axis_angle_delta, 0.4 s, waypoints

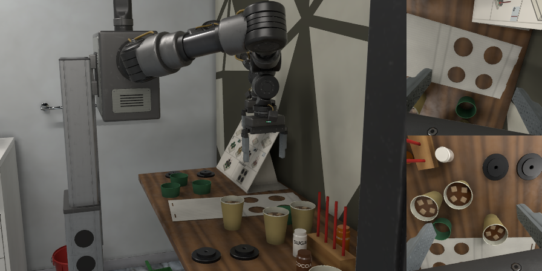R 417 -333 286, 0 0 -100, -100 -8 0, 110. L 570 64 283, -1 0 -100, 100 -9 -1, 110. Base. Camera -119 -1550 614, 27 94 -20, 96 -28 -1

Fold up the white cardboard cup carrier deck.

right position: -0.2 0.2 0.2; rotation: -0.35 -0.93 0.08 0.2
left position: -0.3 0.2 0.2; rotation: -0.29 -0.96 0.06 0.3
base: 2.0 0.0 -1.7
